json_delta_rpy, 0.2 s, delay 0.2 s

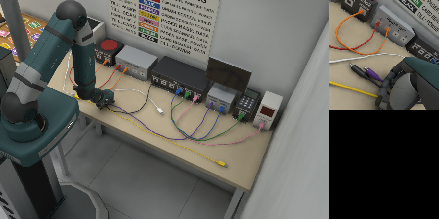R 102 396 846, -10 3 -99, 29 96 0, 0, tips 18 37 107, 19 52 108, 7 43 74. Base. Camera 775 -483 2039, -26 62 -74, 89 45 6

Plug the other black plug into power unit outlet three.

{"arm": {"thumb": {"thumb_x": 1.0, "thumb_y": 6.0, "thumb_z": -4.1}, "index": {"index_x": 1.7, "index_y": -6.1, "index_z": -4.2}, "middle": {"middle_x": 0.0, "middle_y": 0.0, "middle_z": -3.1}}}
